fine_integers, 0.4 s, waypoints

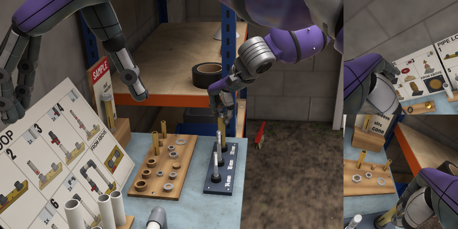R 356 -563 104, 0 0 -100, 56 -83 0, 9, tips 15 29 124, 16 60 125, 7 45 63, -10 43 56. L 602 4 448, 0 0 -100, -100 0 0, 96, tips 15 12 123, 21 -106 124, 4 -106 125, -13 -107 122. Base. Camera 527 356 597, -4 -89 -45, -99 8 -7
35595,-56289,10387,-30036,-9193,3,851,1521,2925,12409,1554,6011,12535,656,4540,6275,-998,4344,5552,60250,359,44827,22206,-22192,-21,9600,1503,1197,12309,2112,-10564,12424,396,-10617,12530,-1257,-10691,12154,0,0,0

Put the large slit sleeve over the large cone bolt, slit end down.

35595,-56296,10433,-30037,-9189,7,1414,1511,2415,12418,1508,6579,12539,654,4498,6383,-997,4298,5653,60251,359,44824,22204,-22192,-22,9600,1503,1196,12310,2112,-10564,12424,396,-10617,12530,-1257,-10692,12154,0,-2,0
